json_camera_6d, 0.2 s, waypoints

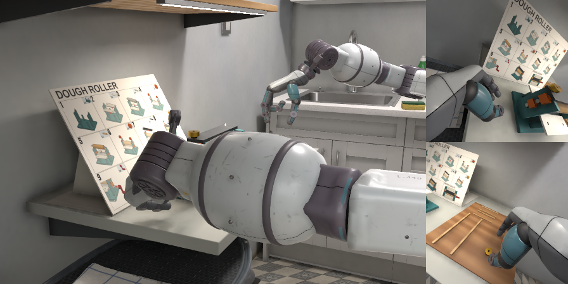R 216 -78 1502, -10 99 -3, -95 -9 29, 34, tips 21 21 153, 21 95 154, 9 54 93. L -82 111 942, 44 32 84, 90 -21 -40, 24, tips 22 -36 153, 30 -80 155, 6 -80 155. Base. Camera 1249, 0 -97 -23
{"right": {"position": [0.216, -0.078, 1.502], "rotation": [-0.283, -0.057, -0.957, -0.953, -0.092, 0.287], "gripper": 0.034, "thumb": [0.021, 0.021, 0.153], "index": [0.021, 0.095, 0.154], "middle": [0.009, 0.054, 0.093]}, "left": {"position": [-0.082, 0.111, 0.942], "rotation": [-0.048, -0.925, 0.376, 0.895, -0.207, -0.395], "gripper": 0.024, "thumb": [0.022, -0.036, 0.153], "index": [0.030, -0.080, 0.155], "middle": [0.006, -0.080, 0.155]}, "base": [0.000, 0.000, 0.000]}

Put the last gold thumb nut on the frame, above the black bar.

{"right": {"position": [0.208, -0.055, 1.498], "rotation": [-0.222, 0.176, -0.959, -0.974, -0.075, 0.212], "gripper": 0.034, "thumb": [0.021, 0.021, 0.153], "index": [0.021, 0.095, 0.154], "middle": [0.009, 0.054, 0.092]}, "left": {"position": [-0.082, 0.111, 0.942], "rotation": [-0.048, -0.926, 0.375, 0.895, -0.207, -0.395], "gripper": 0.024, "thumb": [0.022, -0.036, 0.154], "index": [0.030, -0.080, 0.155], "middle": [0.006, -0.080, 0.154]}, "base": [0.000, 0.000, 0.000]}
